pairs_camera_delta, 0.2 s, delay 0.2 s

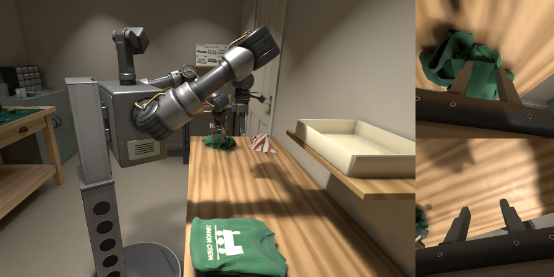R 155 -48 1021, 5 93 37, -12 38 -92, 50. L 63 10 1440, -4 74 67, -100 -1 -5, 40. Base. Camera 566, 2 -94 -34

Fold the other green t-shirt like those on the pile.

R: position x=+0 y=+0 z=+0 | L: position x=-1 y=+7 z=+7 | base forward=+0 left=+0 turn_left=+0.0
